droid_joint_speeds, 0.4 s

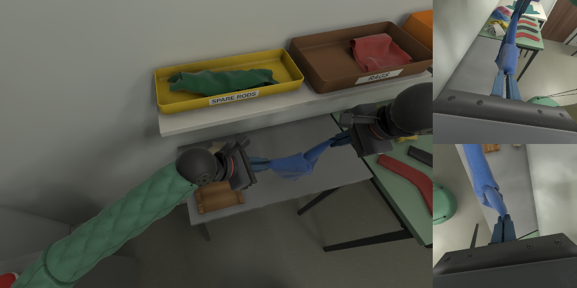R joints 98 52 -75 127 90 -92 -13, 636 -150 280, 31 13 -94, 95 -3 31, 2. L joints 75 54 -65 127 106 -48 -22, 629 45 246, 9 -85 -51, -100 -7 -7, 7. Torso joints 505. Base. Camera 417 211 748, 52 -9 -85, -21 -98 -3

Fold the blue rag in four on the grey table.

[0.00, 0.00, 0.00, 0.00, 0.00, 0.00, 0.00, 1.00, 0.01, 0.00, 0.00, 0.00, 0.01, -0.02, 0.03, 0.95, 0.000, 0.000, 0.000, 0.000]
